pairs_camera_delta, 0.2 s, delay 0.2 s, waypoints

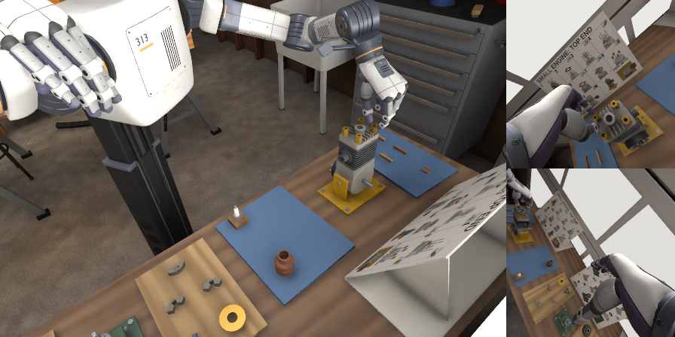R -221 -96 402, 11 74 66, 91 20 -37, 96, tips 15 -12 123, 21 106 124, 4 106 125, -13 107 122, -28 104 102. L 279 -107 744, 10 73 67, -51 -54 67, 8, tips 15 -31 124, 15 -63 125, 7 -43 66, -10 -40 59, -22 -40 53. Base. Camera 668, -10 -74 -67

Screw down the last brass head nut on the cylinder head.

R: position x=+0 y=+0 z=+1 | L: position x=+0 y=+3 z=+1 rotation rx=-3.5 ry=-22.1 rz=-20.0 grip=+1 thumb thumb_x=+0 thumb_y=+1 thumb_z=+1 index index_x=+0 index_y=-1 index_z=+1 middle middle_x=-1 middle_y=-1 middle_z=+8 ring ring_x=+0 ring_y=+0 ring_z=+4 little little_x=+1 little_y=+1 little_z=+4 | base forward=+0 left=+0 turn_left=+0.0
